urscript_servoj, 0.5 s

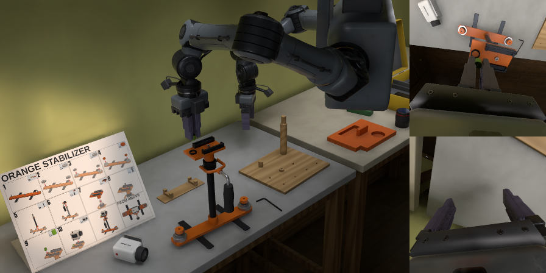R joints 71 61 -90 113 -78 -15 140, 395 -308 104, 0 0 -100, 0 100 0, 94. L joints 137 47 -132 114 -73 26 -69, 445 290 350, 0 -1 -100, -62 -78 1, 14. Torso joints 516. Base. Camera 38 1618 1049, 24 -86 -46, -97 -24 -6
servoj([1.2311, 1.0561, -1.5673, 1.9639, -1.3596, -0.2647, 2.4501]) # right
rq_move(0) # right
servoj([2.3998, 0.8134, -2.3062, 1.9950, -1.2712, 0.4607, -1.1997]) # left
rq_move(217) # left
set_torso([0.516])
set_base([0.000, 0.000, 0.0000])

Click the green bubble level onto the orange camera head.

servoj([1.2313, 1.0557, -1.5675, 1.9633, -1.3604, -0.2646, 2.4504]) # right
servoj([2.3822, 0.8189, -2.3207, 1.9945, -1.2625, 0.4327, -1.2445]) # left
rq_move(255) # left
set_base([0.000, 0.000, 0.0003])
